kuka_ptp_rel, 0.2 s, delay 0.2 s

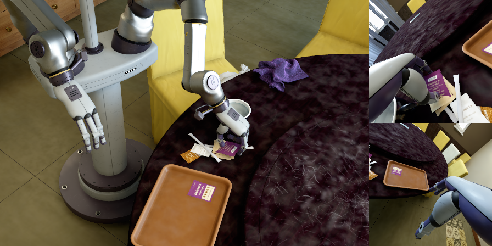R joints -5 17 107 -42 24 27, 558 -281 233, 0 0 -100, 100 9 0, 106, tips 16 -12 136, 28 115 137, 5 116 138, -18 116 134. L joints -11 58 88 -85 41 109, 686 153 26, -3 0 -100, -86 -52 2, 25, tips 16 -19 137, 25 -83 138, 6 -37 98, -11 -30 88. Camera 1438 -583 1128, -58 42 -69, 56 83 3

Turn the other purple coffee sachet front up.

L: PTP_REL {A1 -0.06, A2 -0.23, A3 1.51, A4 -3.39, A5 1.07, A6 3.37}
L: GRIP(8.1)
L: SET_thumb({thumb_x -0.6, thumb_y 0.9, thumb_z -0.4})
L: SET_index({index_x -0.3, index_y -0.8, index_z 0.3})
L: SET_middle({middle_x 0.0, middle_y 1.5, middle_z -3.4})
L: SET_ring({ring_x 0.0, ring_y 0.0, ring_z -3.3})
